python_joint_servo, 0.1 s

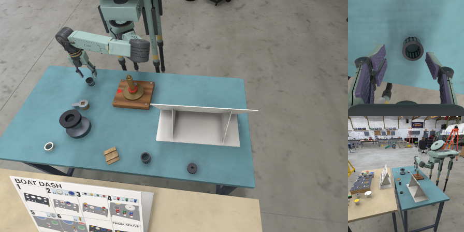R joints -36 110 68 132 62 93 69, 484 -184 82, 2 1 -100, 19 -98 -1, 67. Torso joints 565. Base. Camera 1204 422 858, -52 -8 -85, -10 99 -3
arm.servo_j([-0.635, 1.915, 1.183, 2.309, 1.074, 1.620, 1.202])
arm.gripper.move(0.067)
torso.move(0.565)
base.move(0.000, 0.000, 0.000)

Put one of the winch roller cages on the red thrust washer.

arm.servo_j([-0.573, 1.876, 1.217, 2.305, 1.114, 1.612, 1.153])
